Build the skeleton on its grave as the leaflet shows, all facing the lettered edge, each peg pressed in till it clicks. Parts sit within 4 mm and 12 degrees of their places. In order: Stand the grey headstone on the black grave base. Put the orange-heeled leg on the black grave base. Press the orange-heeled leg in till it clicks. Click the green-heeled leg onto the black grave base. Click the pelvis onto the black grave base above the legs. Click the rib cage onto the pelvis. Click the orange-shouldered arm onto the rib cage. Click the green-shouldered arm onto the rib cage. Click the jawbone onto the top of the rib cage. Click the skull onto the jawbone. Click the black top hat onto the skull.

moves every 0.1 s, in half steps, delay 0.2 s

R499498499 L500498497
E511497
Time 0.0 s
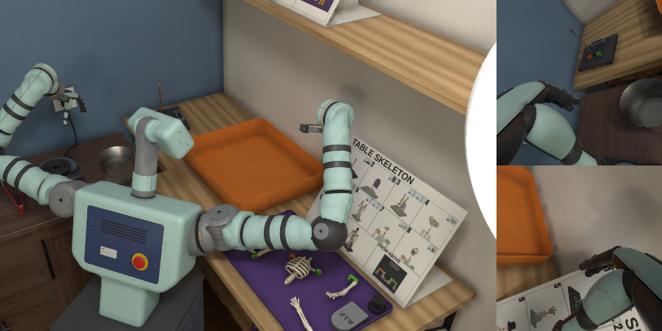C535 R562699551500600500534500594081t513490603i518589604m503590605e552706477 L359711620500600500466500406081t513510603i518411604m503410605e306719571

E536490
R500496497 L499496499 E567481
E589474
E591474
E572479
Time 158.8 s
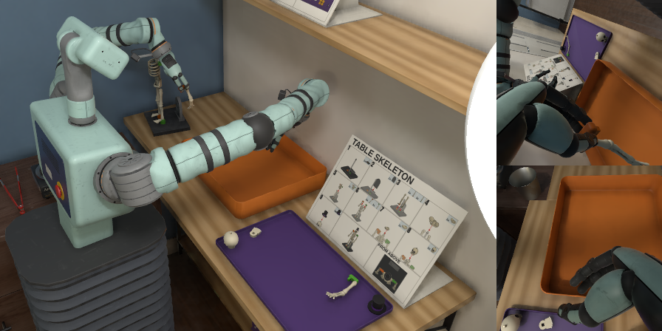C535 R520704567456566439478557579025t513520605i518558606m503558605e506659515 L448684622528591532441490580009t513473605i518452606m503450605e359663649

hold
hold
L478482531496482505500
L456468565490462510500
R497496495 L446464577488454511500
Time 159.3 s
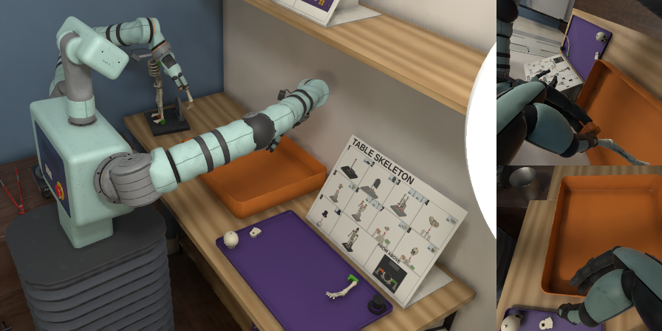C535 R521704567456566439478557579025t513520605i518558606m503558605e507659514 L447682626525591532437490577010t513473605i519452606m504450605e356661648

L445464579491454511500
L448464579493456509500
L451468578494458508500
L452470580497460508500
L452472580497462508500
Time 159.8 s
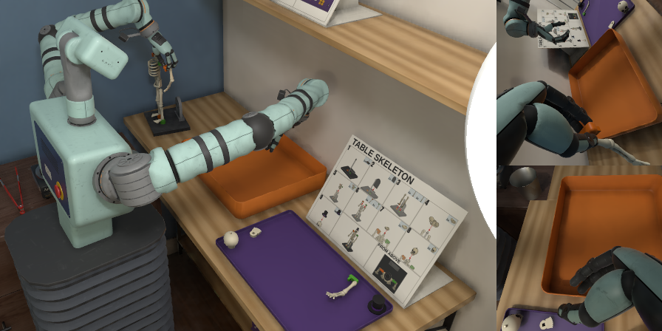C535 R520704567456566439478557579025t513520605i518558606m503558605e507659514 L433674646505595529413490548010t513473605i519452606m504450605e345653642

L452474580498462506500
L452476580501462506500
L452478580502462504500
L454482584502462501500
L456486588503462500500
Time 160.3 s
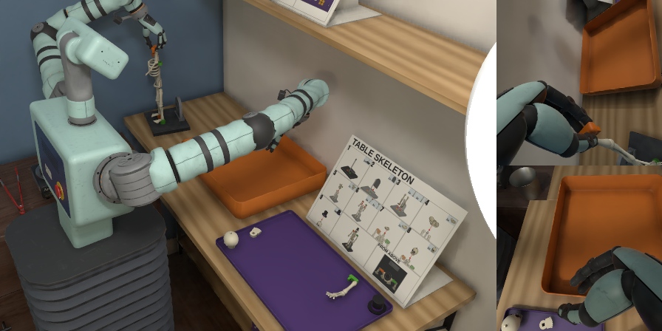C535 R520704567456566439478557579025t513520605i518558606m503558605e507659514 L419667672489596525402486511010t513473605i519452606m504450605e340650639

L458492589504464498500
L460500589502466497500
L467508586504468495500
L477520581503470492500
L488530573500472490500
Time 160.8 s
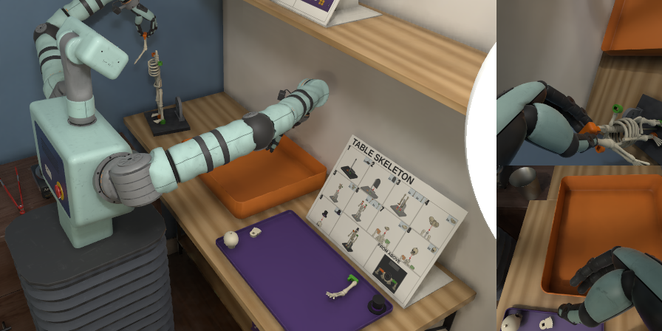C535 R520704567456566439478557579025t513520605i518558606m503558605e507659514 L408667697485597520403489478010t513473605i519452606m504450605e343652641

L498538557497478490500t504486496i498512495
L509544540497484490500
L516544525498490493500
L517540514500494497500
L519532505501498498500
